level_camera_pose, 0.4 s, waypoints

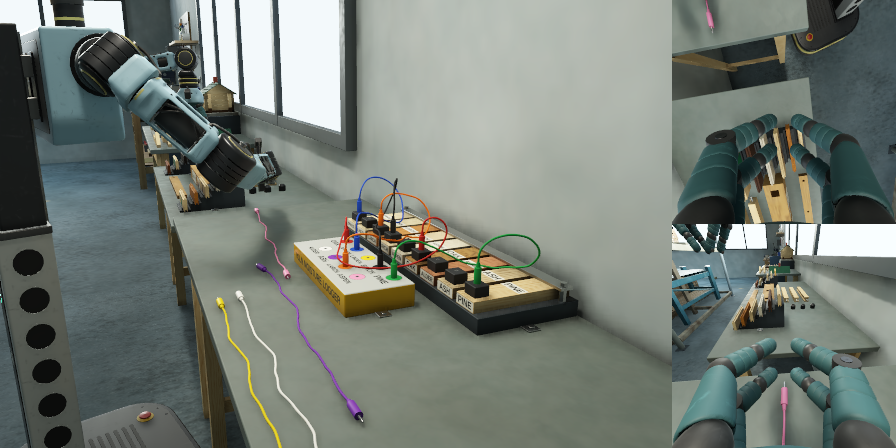R -238 303 1621, -26 27 93, 96 0 26, 14, tips 19 -15 131, 19 15 131, -19 15 131, -19 -15 131. L -459 192 1806, 2 100 -8, -98 0 -17, 14, tips 19 15 131, 19 -15 131, -19 -15 131, -19 15 131. Base. Camera 419, 0 27 96, 100 2 0
R440576655474527593596500526014t500500500i500500500m500500500r500500500 L385548701502600492402500483014t500500500i500500500m500500500r500500500 B500500500

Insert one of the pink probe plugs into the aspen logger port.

R440589655475526593597500526014t500500501 L385548701502600491402500483013i500499500r500501500
